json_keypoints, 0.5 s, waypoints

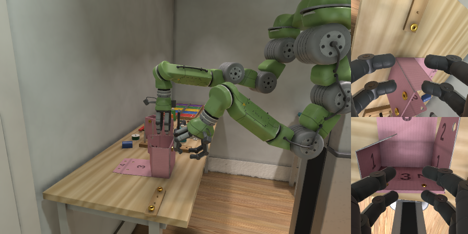R 595 21 184, 0 -1 -100, 6 -100 1, 32, tips 19 -24 146, 18 24 147, -18 24 147, -18 -24 147. L 480 209 161, 49 -10 -86, 84 31 44, 32, tips 19 24 130, 18 -24 131, -18 -24 131, -18 24 130. Base. Camera 403 958 487, 14 -96 -25, -99 -15 2
{"right": {"points": [594.8, 22.3, 303.7, 593.0, 47.6, 183.6, 596.1, -4.7, 183.9], "thumb": [18.7, -24.2, 146.4], "index": [18.4, 24.2, 146.9], "middle": [-18.4, 23.6, 146.7], "ring": [-18.4, -24.0, 146.7]}, "left": {"points": [420.6, 221.6, 264.8, 501.4, 217.5, 172.5, 457.8, 201.2, 149.6], "thumb": [18.6, 23.9, 130.3], "index": [18.4, -24.0, 130.9], "middle": [-18.4, -23.6, 130.6], "ring": [-18.4, 23.5, 130.2]}, "base": [0.0, 0.0, 0.000]}

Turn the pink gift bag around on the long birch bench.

{"right": {"points": [585.5, 108.7, 285.3, 585.6, 134.5, 165.2, 586.4, 82.0, 165.4], "thumb": [18.7, -24.3, 146.4], "index": [18.4, 24.3, 146.9], "middle": [-18.4, 23.7, 146.7], "ring": [-18.4, -24.6, 146.6]}, "left": {"points": [396.5, 260.5, 260.3, 485.2, 270.0, 175.8, 445.1, 251.9, 147.8], "index": [18.4, -24.8, 130.7], "middle": [-18.4, -23.7, 130.5], "ring": [-18.4, 23.6, 130.2]}, "base": [0.1, 0.1, 0.000]}
